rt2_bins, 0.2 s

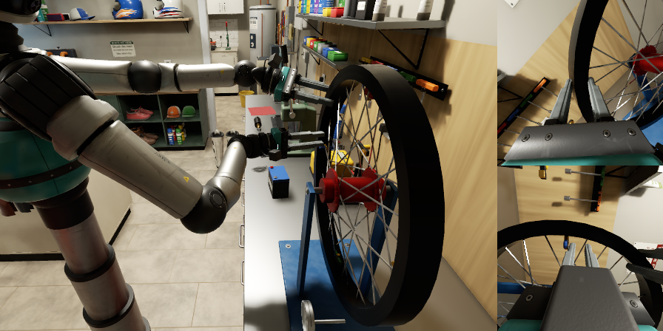R 584 -300 389, 82 -57 0, 0 0 100, 18. L 579 -320 517, 48 -85 -21, -77 -29 -57, 29. Camera -60 -662 714, 61 62 -50, 70 -71 -2

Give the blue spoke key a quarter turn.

0 130 128 124 128 128 128 198 128 128 128 128 128 128 255
